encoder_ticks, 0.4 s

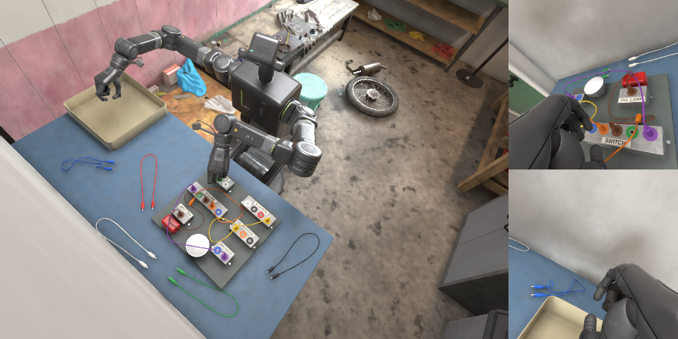R joints 80 87 -50 104 87 -50 20, 535 -433 188, 37 21 -90, 92 0 38, 11, tips 18 29 106, 17 65 108, 6 43 74, -10 40 66, -22 39 60. L joints 126 29 -98 113 73 -101 114, 503 109 154, 13 0 -99, -83 -55 -11, 11, tips 17 -29 107, 17 -66 107, 6 -44 74, -10 -40 66, -22 -39 59. Torso joints 185. Base. Camera 897 472 1103, -48 -23 -85, -62 78 13
2957,3043,1474,3229,3043,1482,2275,11,18,29,106,17,65,108,6,43,74,-10,40,66,-22,39,60,3481,2376,937,3339,2873,897,3346,11,17,-29,107,17,-66,107,6,-44,74,-10,-40,66,-22,-39,59,185,0,0,2048

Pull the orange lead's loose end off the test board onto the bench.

2957,3043,1474,3229,3044,1482,2275,11,18,29,106,17,65,108,6,44,73,-10,40,66,-21,39,59,3442,2392,963,3356,2893,900,3488,11,17,-29,107,17,-65,107,6,-44,74,-10,-40,65,-22,-39,59,185,0,0,2048
